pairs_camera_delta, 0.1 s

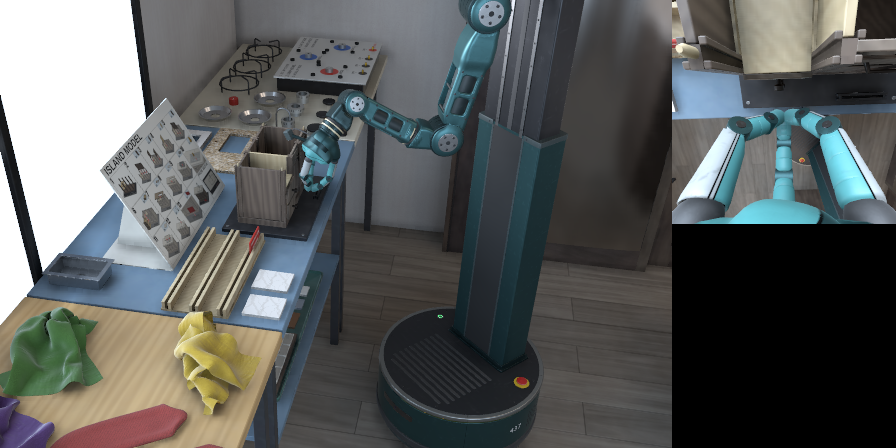R -65 -102 2002, -26 78 57, 66 -28 69, 0, tips 0 -7 153, 7 4 152, -7 4 153. Base. Camera 1120, 1 -84 -54

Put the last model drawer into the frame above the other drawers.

position x=+28 y=-28 z=-8 rotation rx=-0.8 ry=+4.6 rz=+1.7 grip=+25 thumb thumb_x=+0 thumb_y=-15 thumb_z=-1 index index_x=+11 index_y=+7 index_z=-1 middle middle_x=-12 middle_y=+7 middle_z=-1 | base forward=+0 left=+0 turn_left=+0.0
